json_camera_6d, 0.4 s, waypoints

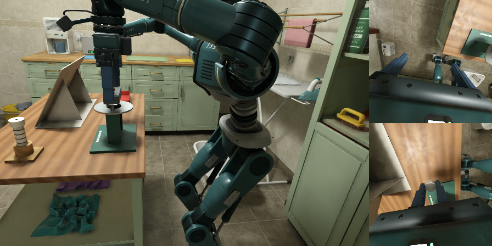R -348 -195 1088, -5 92 40, 98 -3 18, 25. L -168 -82 535, -7 91 40, -15 -40 90, 110. Base. Camera 469, 6 -91 -40
{"right": {"position": [-0.348, -0.195, 1.088], "rotation": [-0.180, -0.402, 0.898, 0.983, -0.031, 0.183], "gripper": 0.025}, "left": {"position": [-0.168, -0.082, 0.535], "rotation": [-0.986, -0.003, -0.167, -0.151, -0.404, 0.902], "gripper": 0.110}, "base": [0.000, 0.000, 0.000]}

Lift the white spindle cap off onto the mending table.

{"right": {"position": [-0.375, -0.107, 1.192], "rotation": [-0.180, -0.405, 0.896, 0.983, -0.029, 0.184], "gripper": 0.000}, "left": {"position": [-0.168, -0.082, 0.534], "rotation": [-0.986, -0.004, -0.167, -0.151, -0.403, 0.902], "gripper": 0.110}, "base": [0.000, 0.000, 0.000]}
